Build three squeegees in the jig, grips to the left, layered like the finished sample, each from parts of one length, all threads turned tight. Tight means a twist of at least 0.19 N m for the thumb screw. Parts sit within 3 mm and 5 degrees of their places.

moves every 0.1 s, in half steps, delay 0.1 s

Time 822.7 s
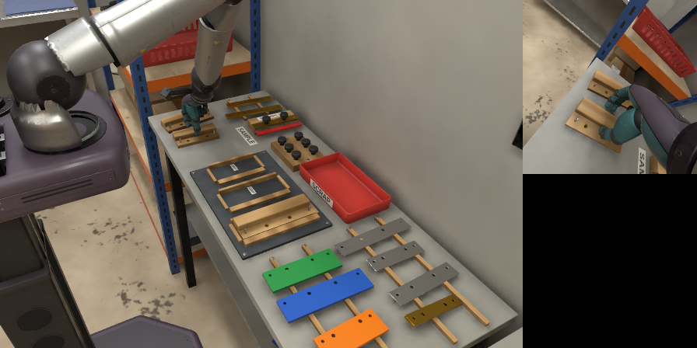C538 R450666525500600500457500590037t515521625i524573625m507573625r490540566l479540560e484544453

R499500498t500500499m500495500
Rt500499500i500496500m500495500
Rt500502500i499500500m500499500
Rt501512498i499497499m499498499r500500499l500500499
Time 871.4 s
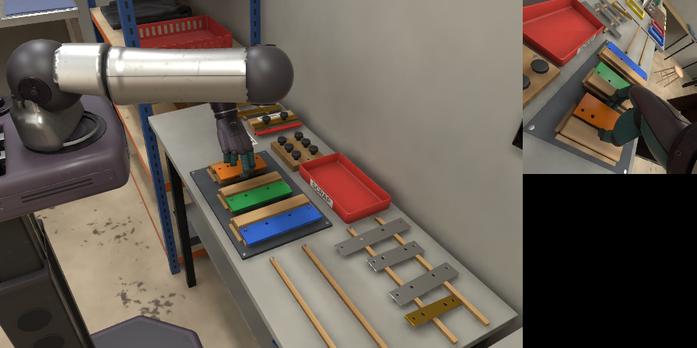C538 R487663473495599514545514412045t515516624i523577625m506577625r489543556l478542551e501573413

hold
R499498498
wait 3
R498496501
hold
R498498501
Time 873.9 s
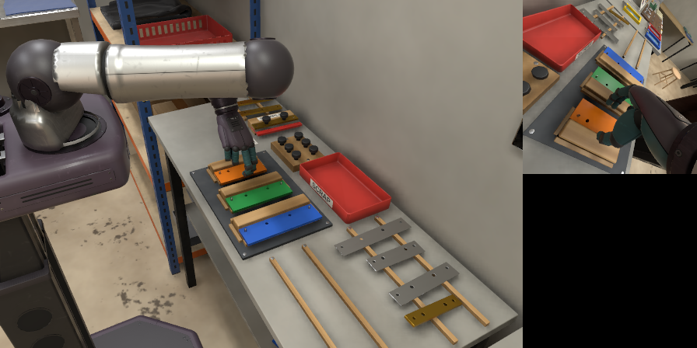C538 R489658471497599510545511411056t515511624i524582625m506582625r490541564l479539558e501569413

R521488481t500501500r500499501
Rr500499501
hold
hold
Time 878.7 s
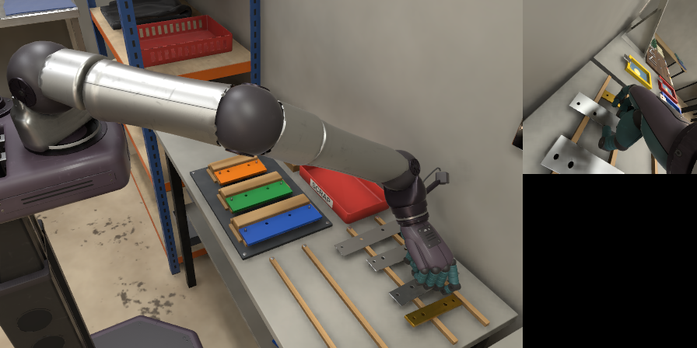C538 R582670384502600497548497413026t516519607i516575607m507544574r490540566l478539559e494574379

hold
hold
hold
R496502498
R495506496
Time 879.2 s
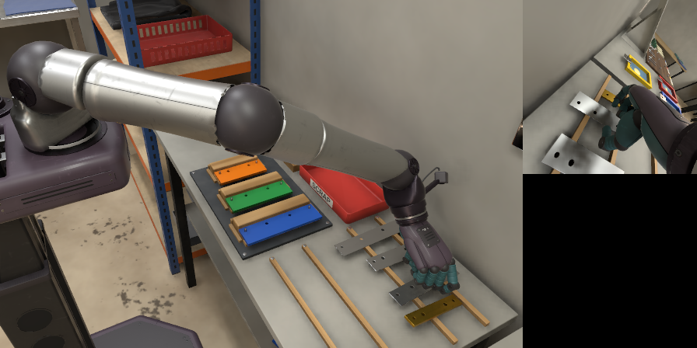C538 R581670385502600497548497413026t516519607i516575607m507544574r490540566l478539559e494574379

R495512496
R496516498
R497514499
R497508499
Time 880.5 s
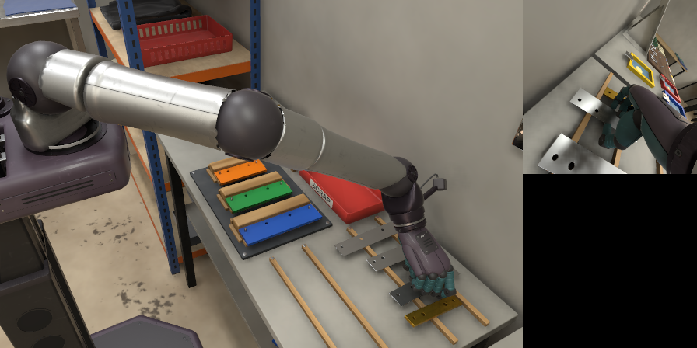C538 R581673384502600497548497413019t517523606i517569608m507544574r490540566l478539559e495576379

Rt499499499i500499499m500500499r500500499
Rt500502499i501498499m500500497r500500497l501500497
Rt500502500
Rt501503500i501496499m500500497r500500497
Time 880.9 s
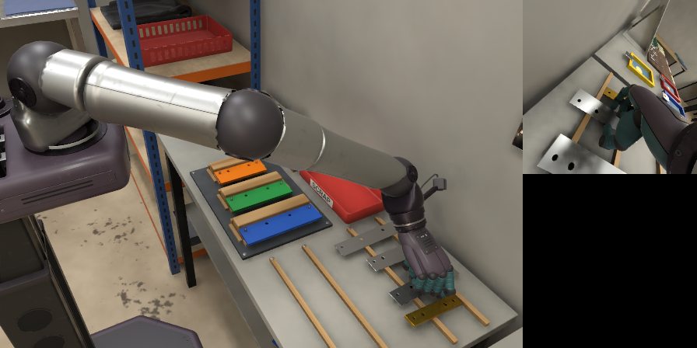C538 R581673384502600497548497413019t516522606i517568607m507544572r490540564l479539558e494576379

Rt500503500m500500497r500500497l500500498
Ri500495499m500500497l500500498
Rm500500497r500500497l500501498
Rm500500497l501501498
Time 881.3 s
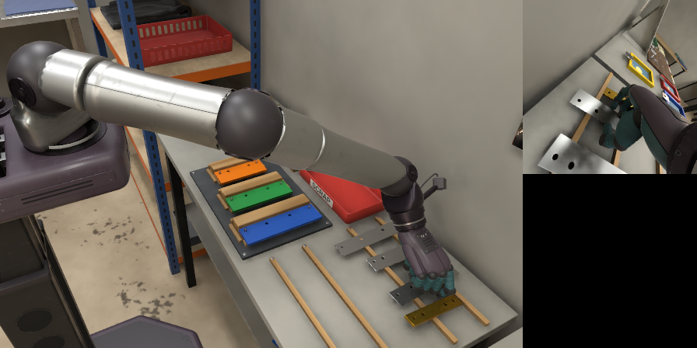C538 R581673384502600497548497413018t517523606i517568608m507544569r490540561l479540555e494576379

hold
Rm500500497r500501498l500501498
R496496501
R494478502
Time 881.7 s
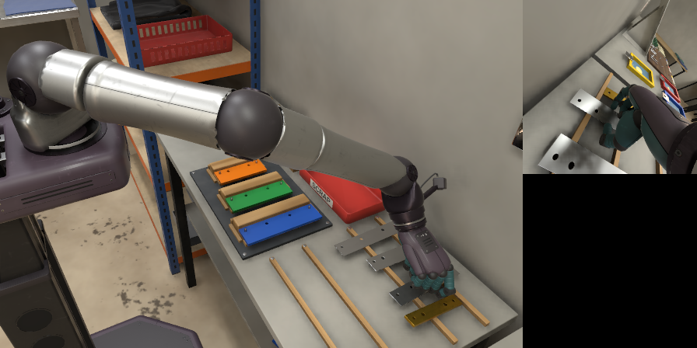C538 R581673384502600497549497413018t516523607i517568608m507544565r490540559l479541553e494576379

R491454504r500502499
R476428518
R455418534
R431434555501500502500
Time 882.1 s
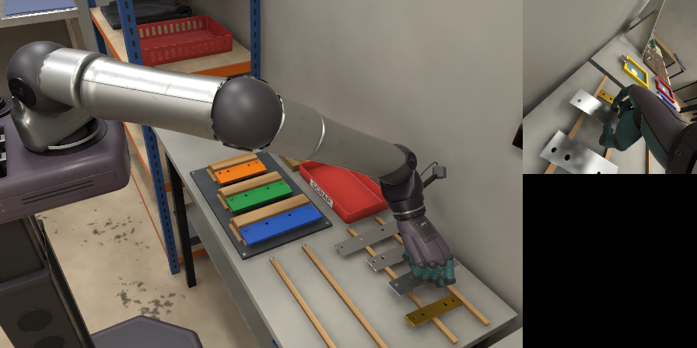C538 R579665386502600497548497413018t517523607i517568608m507544565r490542557l478541552e494570377

R413458568504502502500e485448481
R403482578507502503500
R398492578507502503500
R396498579508502505500
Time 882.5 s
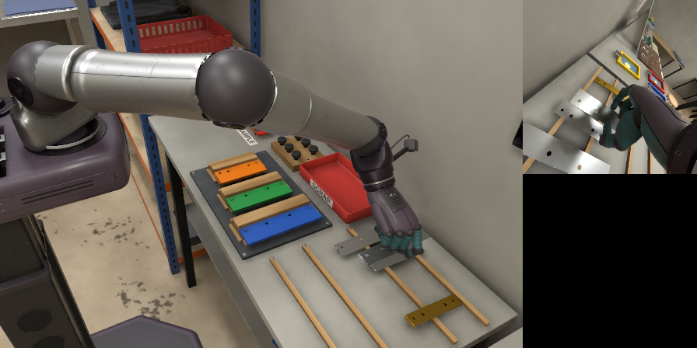C538 R564658398501600499548499412018t517523607i517568608m507544565r490542557l478541552e491559373

R395498580508502505500
R395498580508500505500e499486506
R395498580507500503500e502490511
R396500579507502503500e505498511
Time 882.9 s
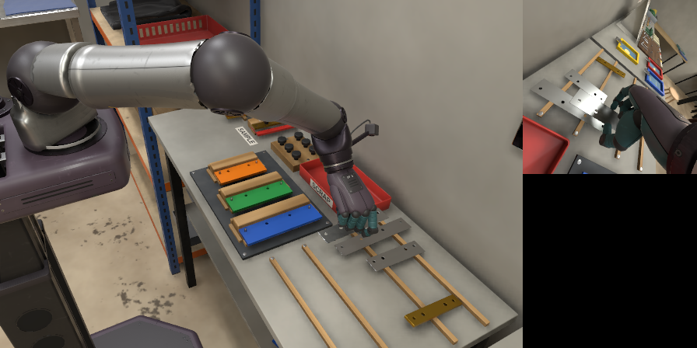C538 R546657412499600504547503412018t517523607i517568608m507544565r490542557l478541552e490555373

R398500581508502505500
R398500581508502505500
R398500578508500505500
R398498578507500503500e516510535
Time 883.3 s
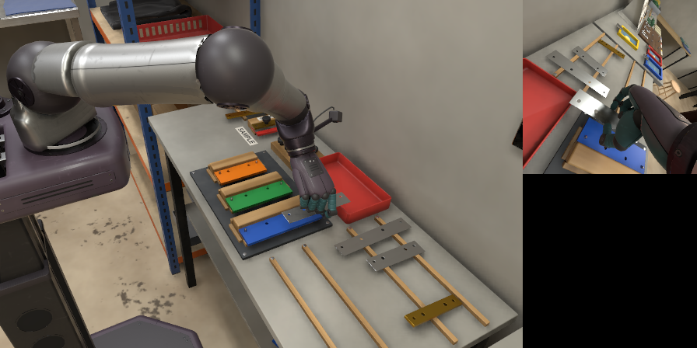C538 R528658426498600508546508412018t517523607i517568608m507544565r490542557l478541552e491554376

R398500578507502503500e518514538
R398502578507502503500e520520542
R402506576505502504500e522524552
R412516567505500504500e521530551
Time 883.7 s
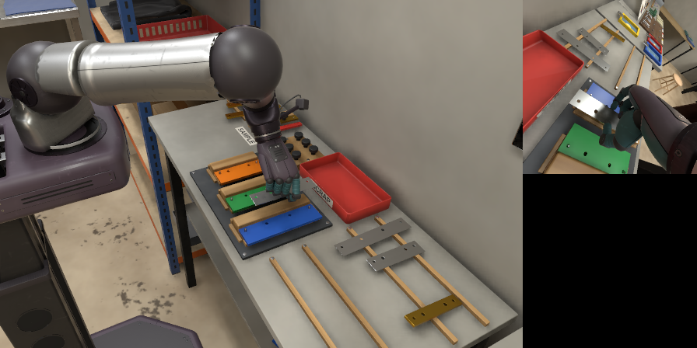C538 R511658441497599512545512412018t517523607i517568608m507544565r490542557l478541552e494556383

R428528554
R451538534
R472540519
R487528509
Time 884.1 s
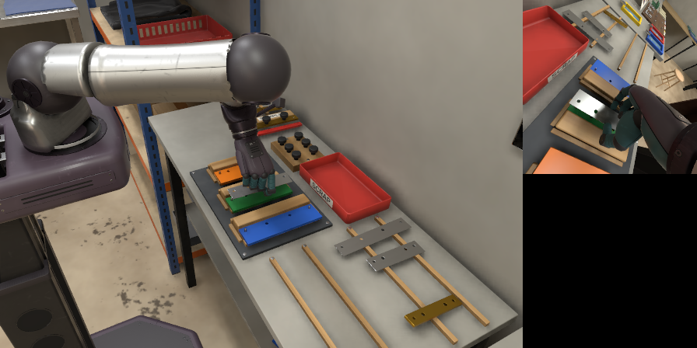C538 R499663450495599513545514412018t517523607i517568608m507544565r490542557l478541552e498561392

hold
hold
R499500498
hold
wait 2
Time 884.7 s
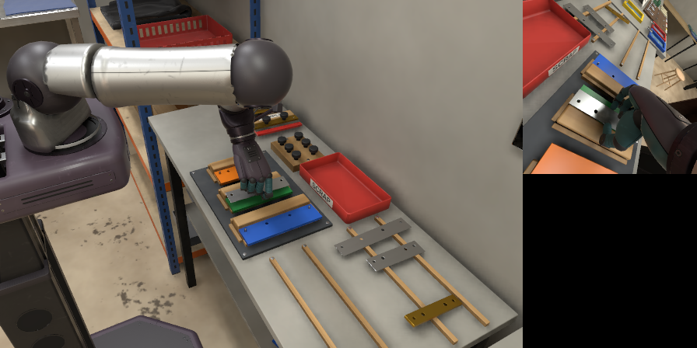C538 R498666450495599514545514412018t517523607i517568608m507544565r490542557l478541552e498564394

R499498498
R499498496
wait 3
R497502499507502496500
R497504499510502493500
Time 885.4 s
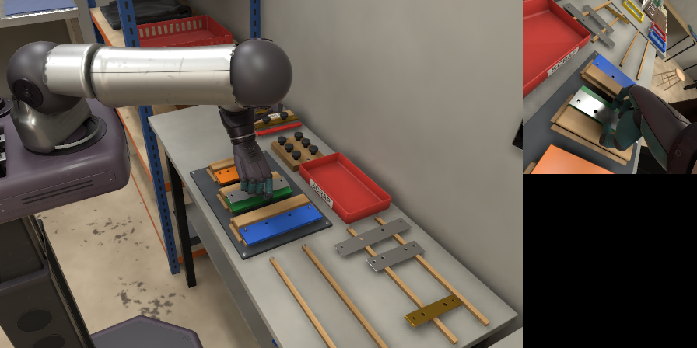C538 R498666450495599514545514412018t517523607i517568608m507544565r490542557l478541552e498564393

R496506498510502493500
hold
R497502499
hold
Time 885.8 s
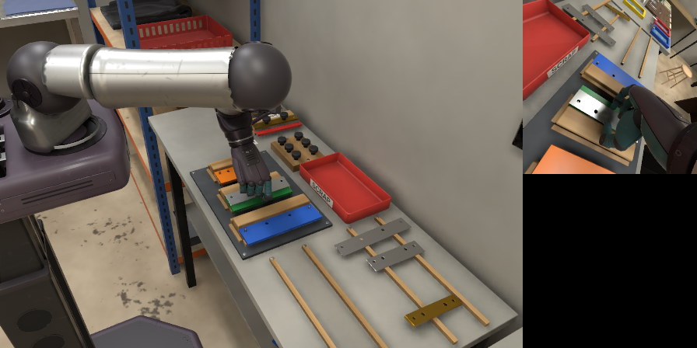C538 R498667450499598519545517412018t517523607i517568608m507544565r490542557l478541552e498564391

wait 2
Rt500501499i501498499
Rt499500500i500499500
R499500498t500498500i500502500
Rt499495501i499504500
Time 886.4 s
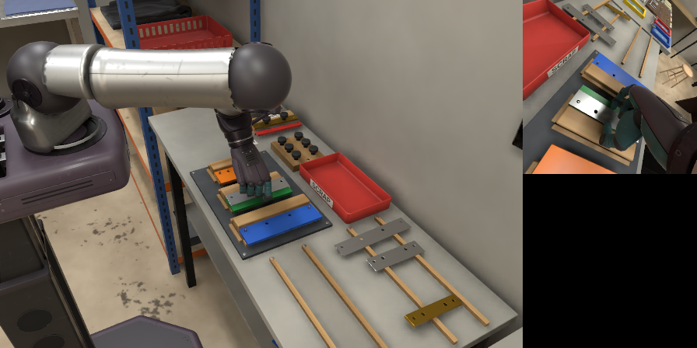C538 R498667450499598519545517412018t517523607i517568608m507544565r490542557l478541552e498564392

Rt498493501i499508500m500500502r500500502l500500502
Rt498494500i499506500m500499506l501498503
Rt499496499i500503499m500499507r500498506l501498503
Rm500500506r500498505l500499502
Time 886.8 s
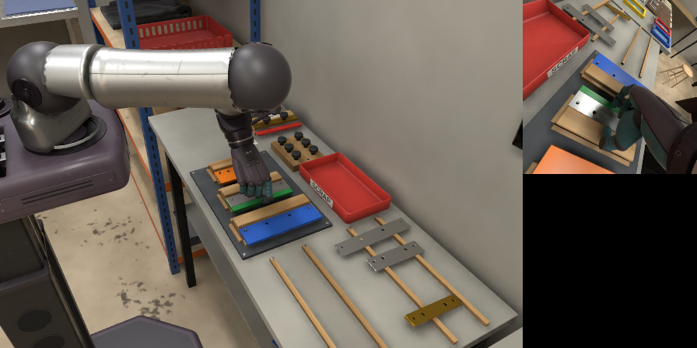C538 R498667450499598519545517412027t515517608i516575608m507544567r490542559l478541554e498564391

Rt502502499m500500504r500499504l500500502
R499496498r500500502l500500502
R499484498r500500502
R502464499498500501500t500501500m500500501r500500502l500500502e496480491
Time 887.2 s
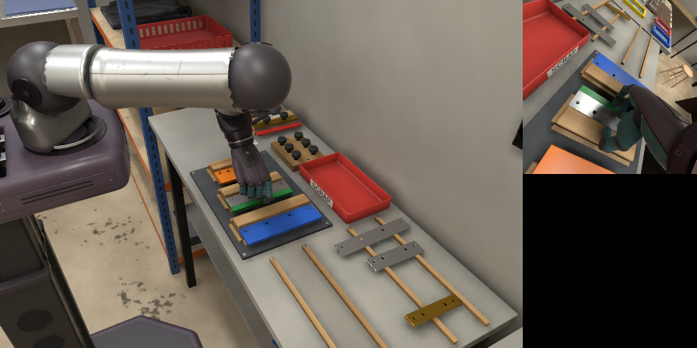C538 R498667450499598519545517412026t516518606i516575607m507543573r490541564l479540556e498564391

R513448494492500498500e496468501
R531440485480498499500l500500502e496460512
R548450478473498499500
R557470475473498499500
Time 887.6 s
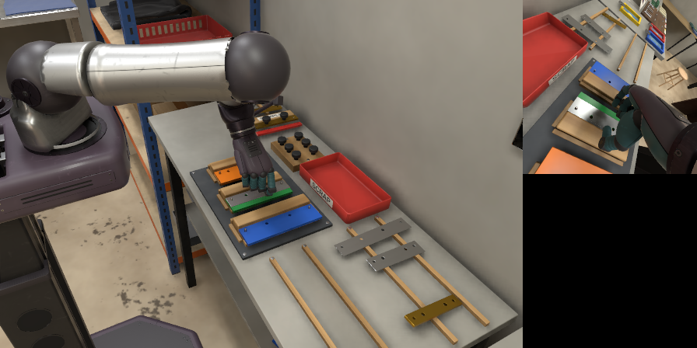C538 R501660449499599514545513412025t516519606i517575607m507543574r490541566l478540559e497559391

R550486477480500499500
R531496485489500498500
R510498493
hold
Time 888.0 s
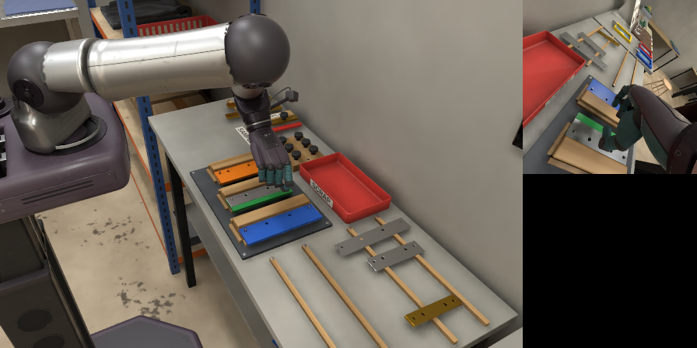C538 R509656445500600501545501411025t516519606i517575607m507543574r490541566l478539559e497556394

hold
hold
R523500487
R549500473
R581498457e492496465
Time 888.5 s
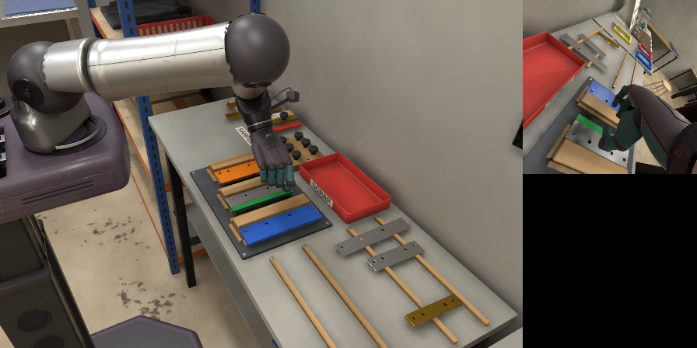C538 R511656444500600500546500411025t516519606i517575607m507543574r490541566l478539559e497555394

R601498446e490496459
R613498439e490500463
R618498435e492504469
R619498437e495508477
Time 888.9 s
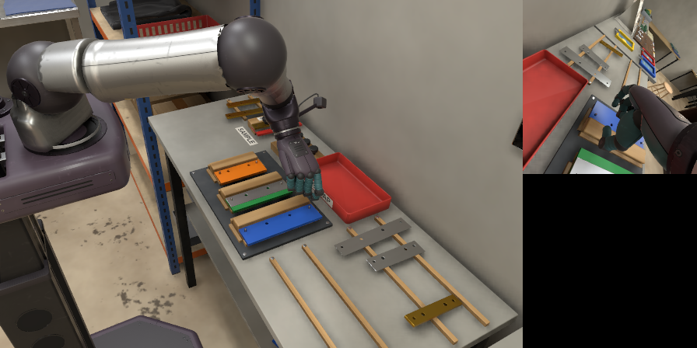C538 R527656436500600500546500411025t516519606i517575607m507543574r490541566l478539559e496555388

R617500438499500498500e498514482
R616506439
R611518440
R592540450
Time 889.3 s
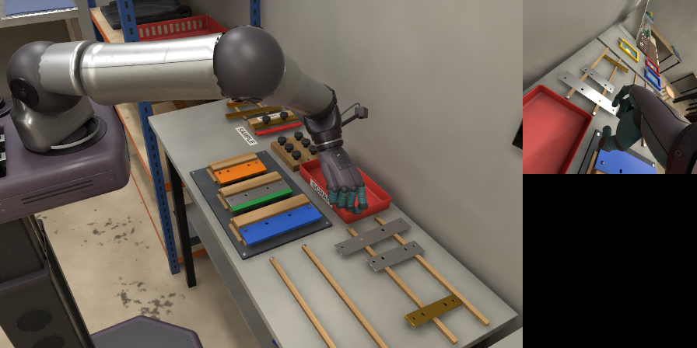C538 R548656424500600500546500411025t516519606i517575607m507543574r490541566l478539559e495557384

R565560465
R537564480
R516558492
R504536499
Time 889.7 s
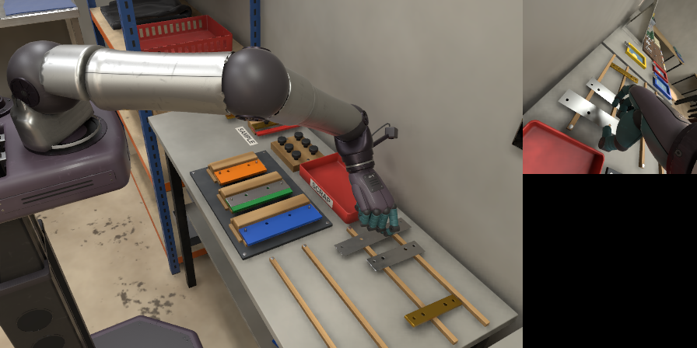C538 R562665417500600500545500411025t516519606i517575607m507543574r490541566l478539559e497565386

hold
hold
hold
hold
hold
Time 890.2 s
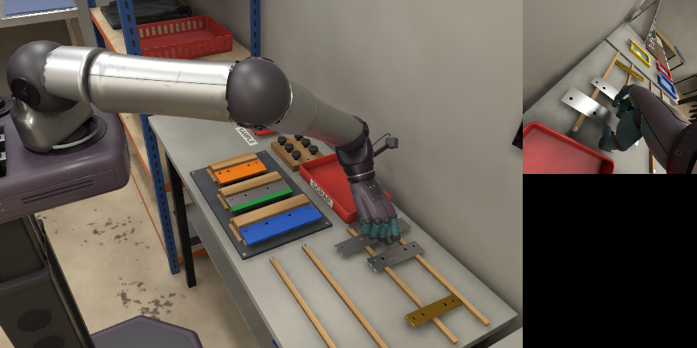C538 R563670417500600500546500411025t516519606i517575607m507543574r490541566l478539559e497568387

hold
hold
R497498502
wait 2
R497498499
hold
R499502498
R498506497
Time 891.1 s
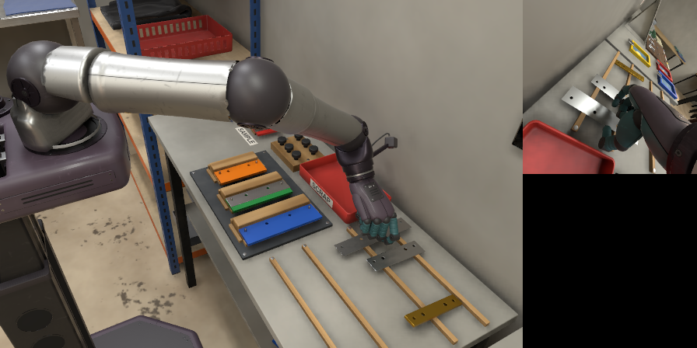C538 R563670417500600500546500411025t516519606i517575607m507543574r490541566l478539559e497568387

R496512498
R496514498
R497512499
R498508501
